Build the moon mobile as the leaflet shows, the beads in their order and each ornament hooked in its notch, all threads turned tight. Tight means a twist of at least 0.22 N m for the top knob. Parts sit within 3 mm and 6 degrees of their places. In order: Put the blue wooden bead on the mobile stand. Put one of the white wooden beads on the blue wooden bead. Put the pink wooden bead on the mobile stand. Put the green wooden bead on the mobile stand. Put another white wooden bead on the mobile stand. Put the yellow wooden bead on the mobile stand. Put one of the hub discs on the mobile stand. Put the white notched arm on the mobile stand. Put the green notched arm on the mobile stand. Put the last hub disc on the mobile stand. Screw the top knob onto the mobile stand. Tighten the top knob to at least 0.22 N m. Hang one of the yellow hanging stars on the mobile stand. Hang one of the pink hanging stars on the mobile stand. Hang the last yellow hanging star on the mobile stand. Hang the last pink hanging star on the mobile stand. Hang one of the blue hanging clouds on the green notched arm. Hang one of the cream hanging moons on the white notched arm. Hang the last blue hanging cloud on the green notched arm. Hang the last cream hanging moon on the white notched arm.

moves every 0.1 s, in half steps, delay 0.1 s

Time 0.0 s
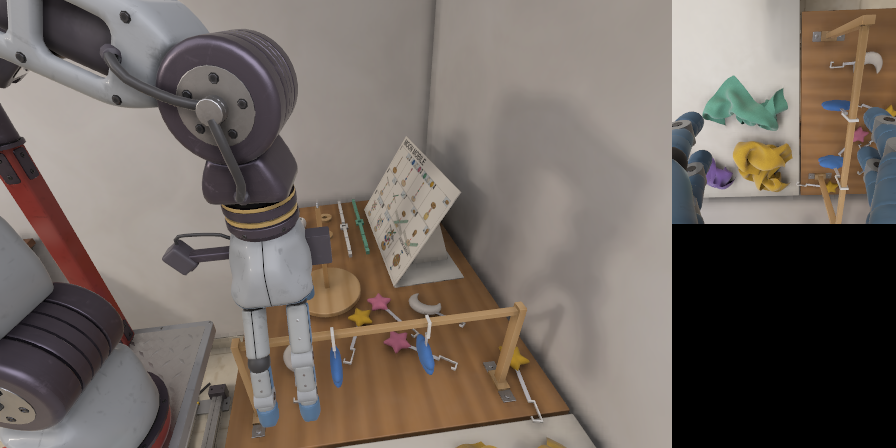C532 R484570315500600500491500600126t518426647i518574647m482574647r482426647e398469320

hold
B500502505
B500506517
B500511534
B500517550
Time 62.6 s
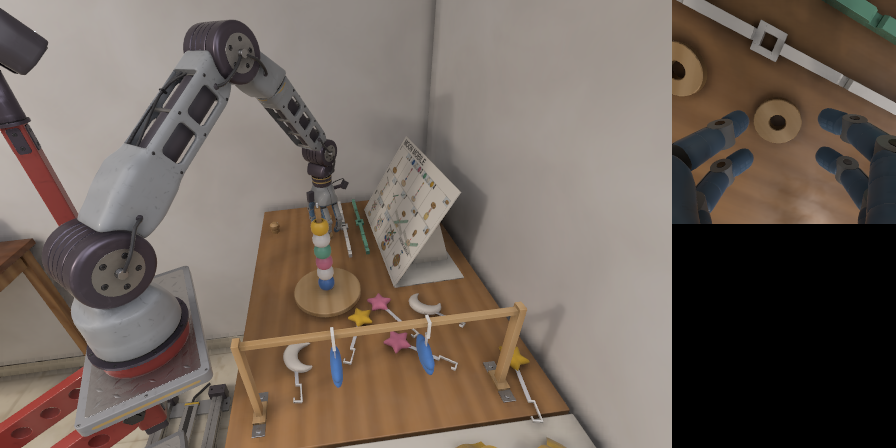C532 R482643487498600501556502417056t518464647i518536646m482536647r482464647e448510434

hold
hold
R500504498
R498510498502500498500
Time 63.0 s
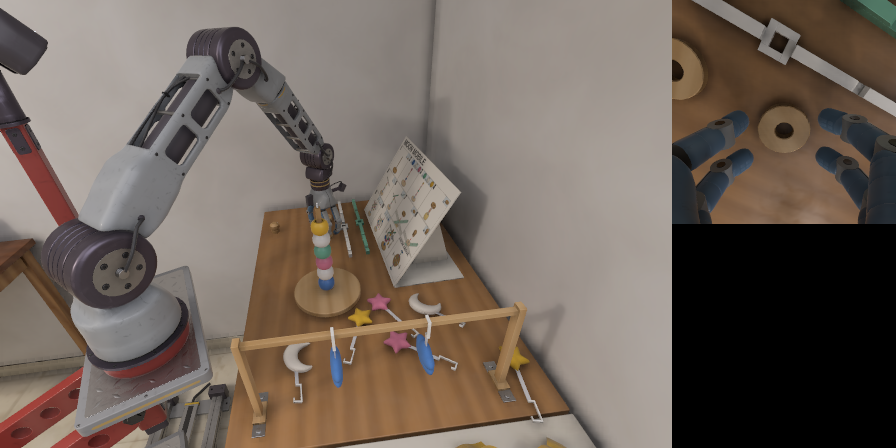C532 R482646488500600500558500418056t518464647i518536646m482536647r482464647e448512436

R497520497
R497524497t500502500i500498500m500498500r500502500
R500522498t500505500i500495500m500495500r500505500
R500514500500502500500
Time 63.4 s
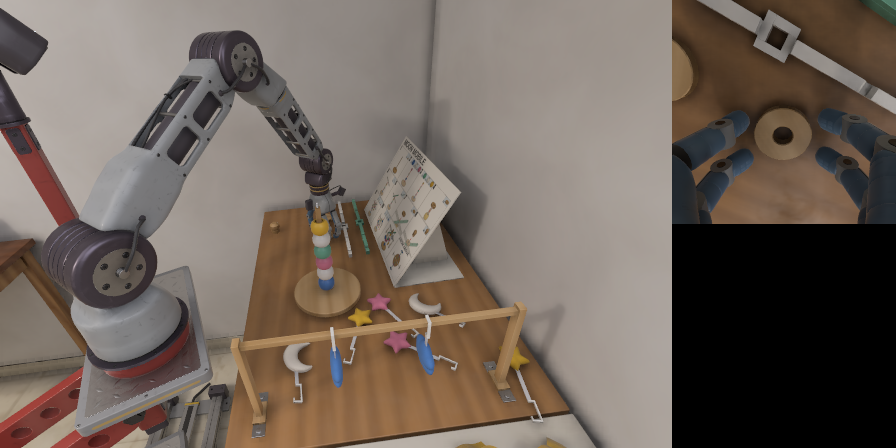C532 R481650487501600501558500418054t518465647i518535646m482535647r482465647e448514437

R500508500t500505500i500495500m500495500r500505500
Rt500505500i500495500m500495500r500505500
Rt500505500i500495500m500495500r500505500
Rt500505500i500495500m500495500r500505500
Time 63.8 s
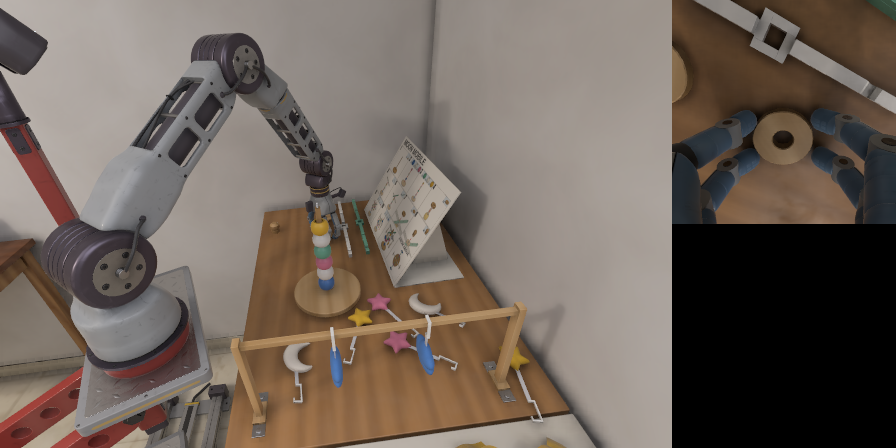C532 R482651487501600500557500418042t518471647i518529646m482531647r482471647e449515437

Rt500505500i500495500m500495500r500505500
Rt500505500i500495500m500495500r500505500
Rt500500499i500501500m500498500r500499500
Rt500503499i500495499m500494499r500505499
R500502500t500506498i500490497m500490497r500509497
R499486496500498500500m500490498
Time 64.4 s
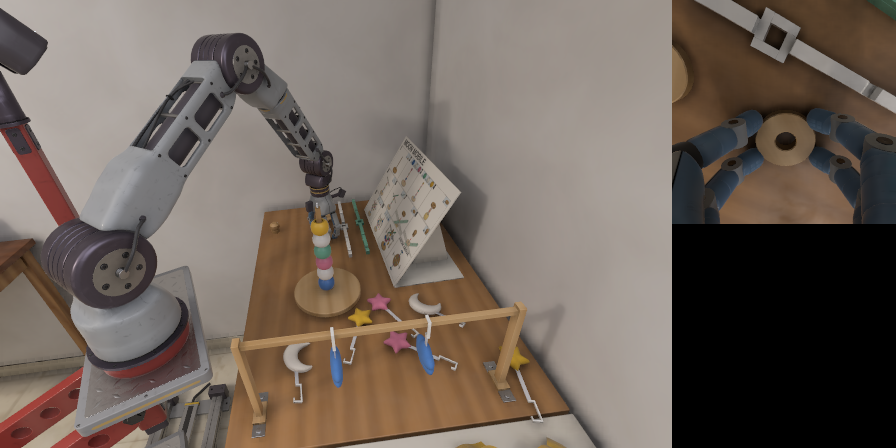C532 R482651487501600500557500418035t518475646i518527647m482529647r482474647e449515437

R500466490500494500500i500492498
R499434478500490498500
R500412463500490498500m500492498
R501396447499488496500
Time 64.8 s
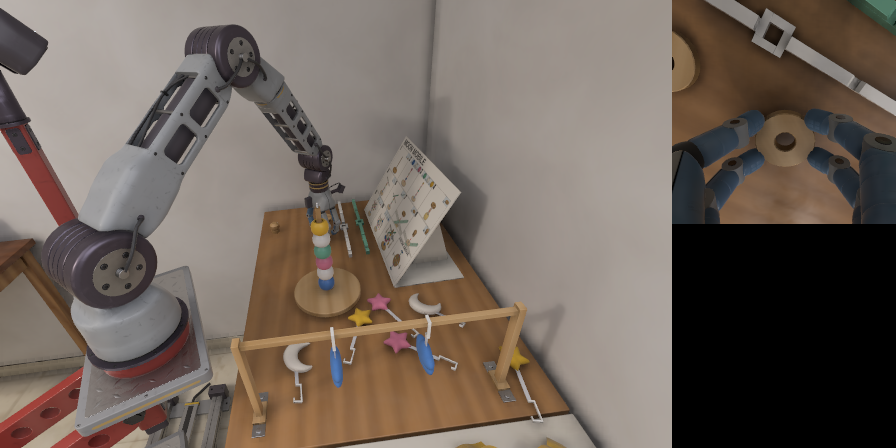C532 R481644485501600500560500420032t519477646i518525646m482528646r482475646e447509434

R502394434499488496500
R499392427497488497500
R500396422496490499500
R500398422496490501500
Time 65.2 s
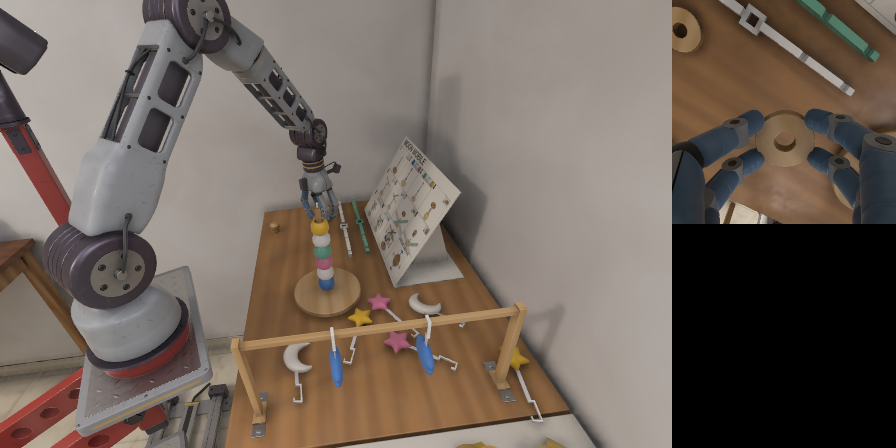C532 R482622472504600500566498425032t519477646i518525646m482528646r482475646e440492418

R502398422496490501500
R501398420496488501500
R501400418497488503500
R500406412498486502500
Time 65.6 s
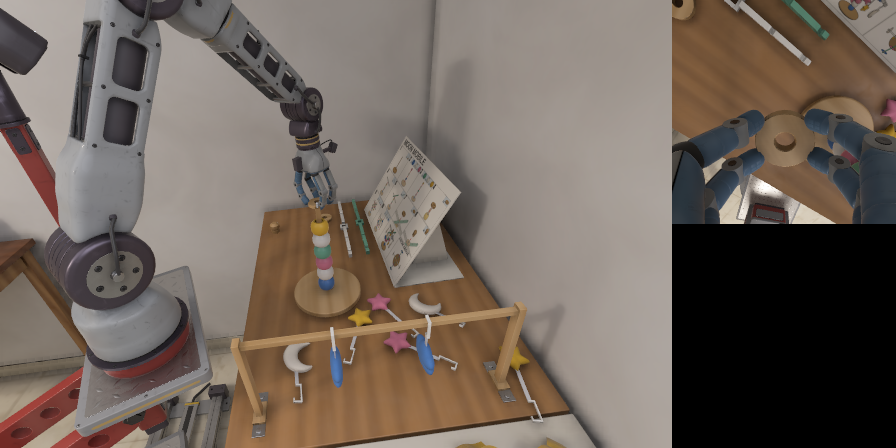C532 R482598453504600499573496432032t519477646i518525646m482528646r482475646e429477395

R500412406498482502500
R501422398499478504500
R502436395501474504500
R501464398502474502500
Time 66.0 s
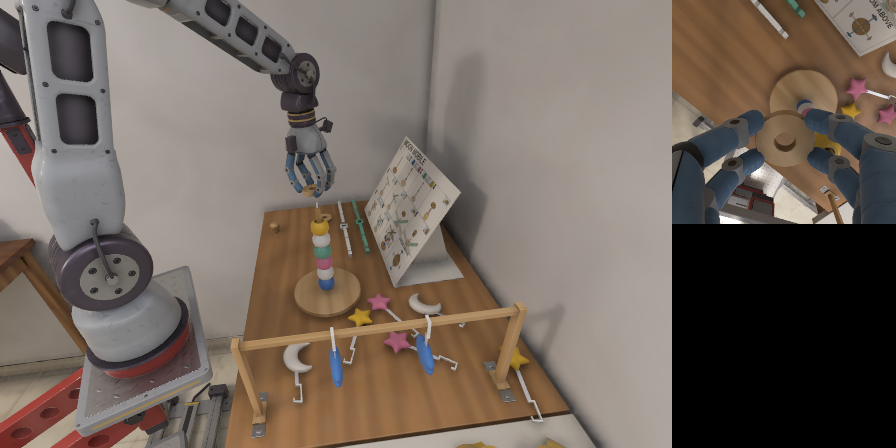C532 R482582436502600499580498440032t519477646i518525646m482528646r482475646e420472382

R500488406502474502500
R502508432500480502500
R501514459500488500500
R500512482
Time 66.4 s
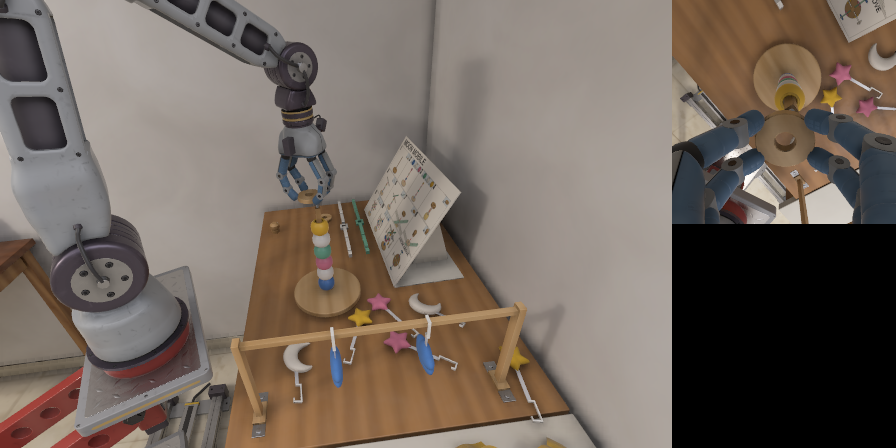C532 R482578417501600502589500455032t519477646i518525646m482528646r482475646e412470372

R501504494498498500500
hold
hold
R503500505
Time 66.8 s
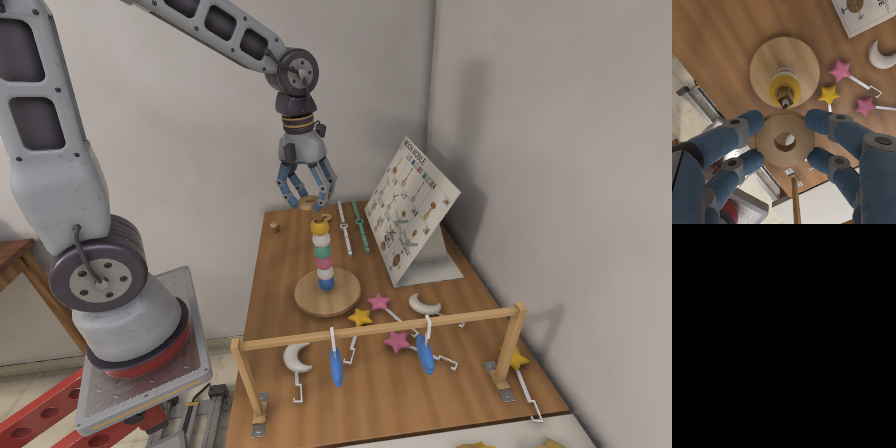C532 R482580415500600501591500458032t519477646i518525646m482528646r482475646e412470372

R507502513
R511506522502500498500
R514510526
R511514524
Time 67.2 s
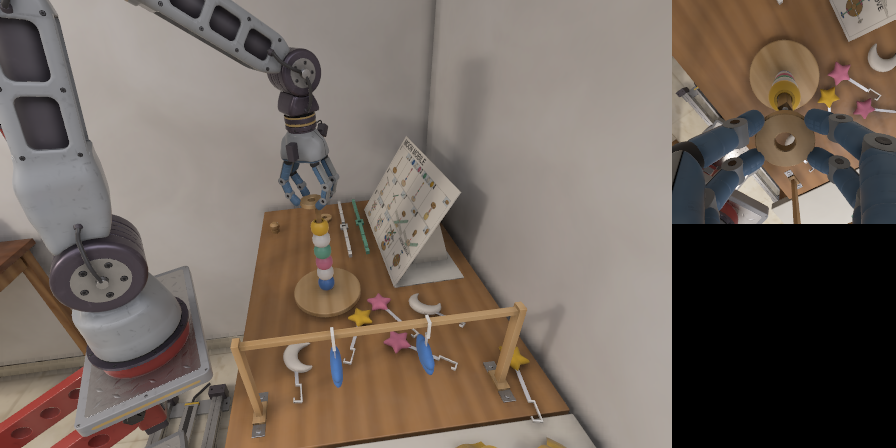C532 R483581418501600502591499458032t519477646i518525646m482528646r482475646e415470374

R508518517
R504522507
R502524502
R500524500
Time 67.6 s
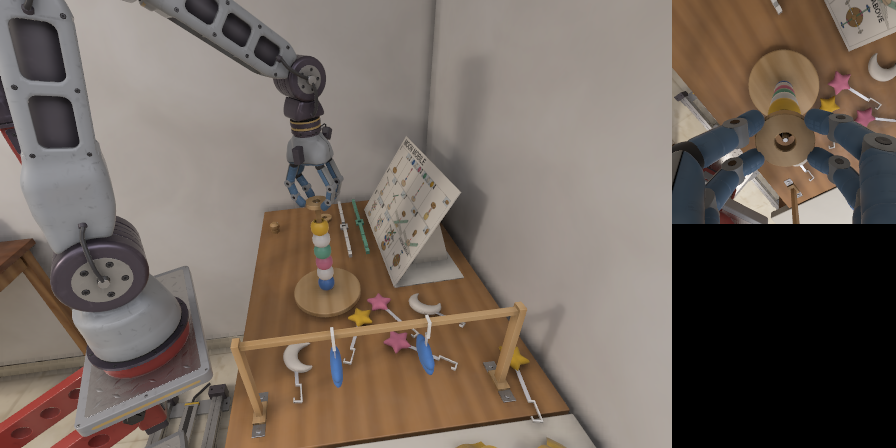C532 R485584421501600502591499458032t519477646i518525646m482528646r482475646e418471376

R500524500
R500524500
R500522500
R500522500
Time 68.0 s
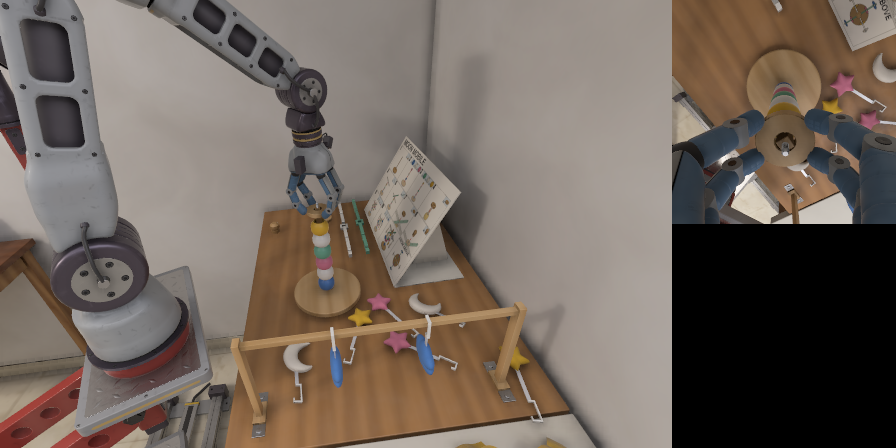C532 R485589421501600502591499458032t519477646i518525646m482528646r482475646e420471377

R500520500t500503499i500494499m500494499r500506499
R500516500t500501500i500498500m500498500r500502500
R500510500t500499500i500501500m500501500r500499500
hold
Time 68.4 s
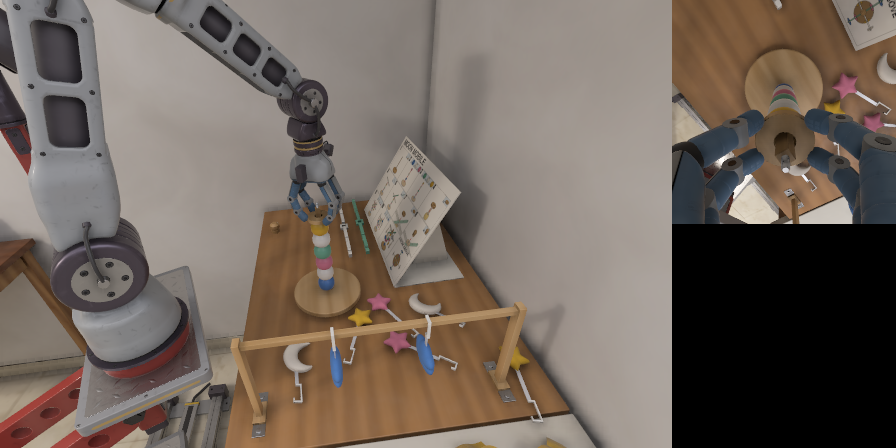C532 R485593421501600502591499458032t519477646i518525646m482528646r482474647e422472379

Rt500499500i500501500m500501500r500499500
Rt500499500i500501500m500501500
Rt500497500i500503500m500503500r500497500
Rt500492500i500505500m500505500r500494500
